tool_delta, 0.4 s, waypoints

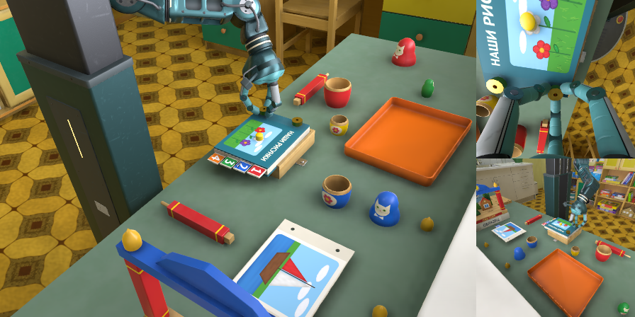R 23 597 935, -2 100 0, -55 -1 84, 19, tips 0 -18 152, 15 9 151, -16 9 151. Base. Camera 670, -5 63 78, 100 7 0

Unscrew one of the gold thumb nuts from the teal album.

R500500500501500422485t500511495i487493493m513493493 B500500500
